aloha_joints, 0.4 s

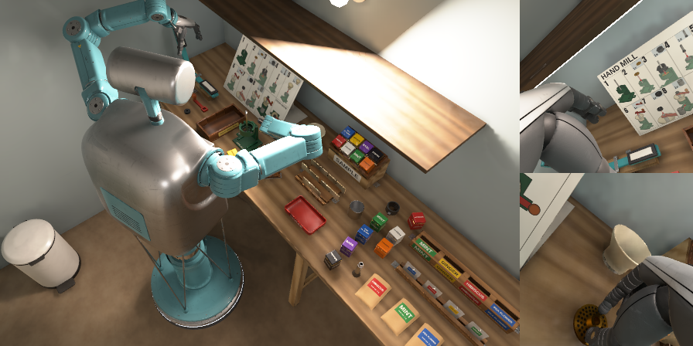R joints 88 25 -118 90 42 -71 117, 548 -177 821, 0 1 -100, 85 -52 0, 11, tips 15 29 124, 15 65 126, 6 44 74. L joints 131 58 -98 111 85 -81 53, 494 263 1201, 0 0 -100, -100 0 0, 96, tips 15 12 123, 21 -106 124, 4 -106 125. Torso joints 320. Base. Camera -390 -663 2069, 49 33 -81, 56 -83 -1
[2.294, 1.017, -1.712, 1.942, 1.488, -1.416, 0.933, 1.00, 0.015, 0.012, 0.123, 0.021, -0.106, 0.124, 0.004, -0.106, 0.125, 1.536, 0.442, -2.053, 1.566, 0.741, -1.242, 2.051, 0.11, 0.015, 0.029, 0.124, 0.015, 0.065, 0.126, 0.006, 0.044, 0.074, 0.320, 0.000, 0.000, 0.000]

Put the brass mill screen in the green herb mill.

[2.294, 1.017, -1.712, 1.942, 1.489, -1.416, 0.933, 1.00, 0.015, 0.012, 0.123, 0.021, -0.106, 0.124, 0.004, -0.106, 0.125, 1.529, 0.441, -2.052, 1.560, 0.736, -1.239, 2.051, 0.11, 0.015, 0.029, 0.124, 0.015, 0.065, 0.125, 0.006, 0.044, 0.074, 0.320, 0.000, 0.000, 0.000]
